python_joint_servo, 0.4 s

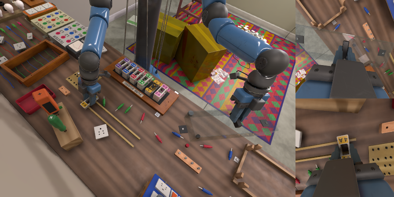R joints -9 33 51 -10 -73 40, 666 -164 880, 22 -13 -97, -49 -87 0, 33. L joints 22 45 60 2 -86 -5, 709 457 1054, 32 9 -94, 27 -96 0, 18. Torso joints 782. Base. Camera 1002 107 1529, -53 1 -85, -16 98 11
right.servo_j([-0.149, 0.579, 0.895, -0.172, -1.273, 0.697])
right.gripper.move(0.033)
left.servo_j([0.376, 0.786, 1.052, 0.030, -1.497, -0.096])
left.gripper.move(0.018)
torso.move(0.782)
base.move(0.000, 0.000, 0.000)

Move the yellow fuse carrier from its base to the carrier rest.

right.servo_j([-0.150, 0.577, 0.887, -0.172, -1.261, 0.700])
right.gripper.move(0.046)
left.servo_j([0.376, 0.787, 1.055, 0.030, -1.499, -0.096])
left.gripper.move(0.000)
